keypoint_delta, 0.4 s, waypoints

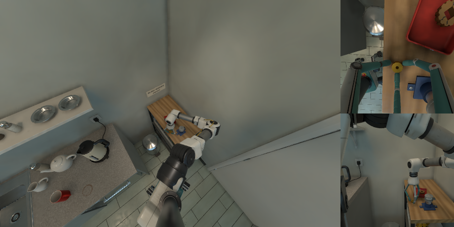R 0 1184 490, 0 100 0, 98 0 19, 34, tips 0 -25 199, 20 11 199, -19 11 199. Base. Camera 1197, 0 85 52, 100 0 0

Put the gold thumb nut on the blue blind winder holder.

R500500500509500502491500498t500506500i496498500m505498501 B500500500
